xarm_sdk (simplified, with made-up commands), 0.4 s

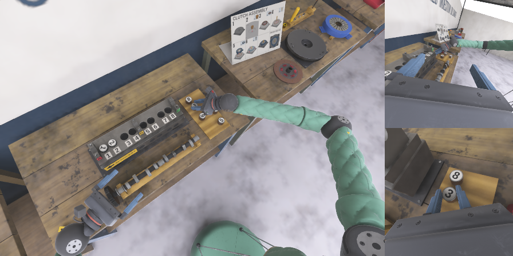R 864 -279 47, 65 41 -64, 53 -85 0, 34. L 653 197 275, 24 -97 -7, -97 -25 3, 110. Base. Camera 481 118 983, 28 -30 -91, -59 -80 8
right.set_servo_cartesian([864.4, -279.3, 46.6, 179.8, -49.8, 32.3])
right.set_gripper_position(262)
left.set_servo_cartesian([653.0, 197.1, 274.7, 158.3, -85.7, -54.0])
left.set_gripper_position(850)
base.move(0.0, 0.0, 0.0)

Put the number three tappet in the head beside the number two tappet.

right.set_servo_cartesian([865.6, -267.5, 115.8, 179.7, -50.0, 32.3])
right.set_gripper_position(192)
left.set_servo_cartesian([652.9, 196.8, 275.0, 158.2, -85.7, -53.9])
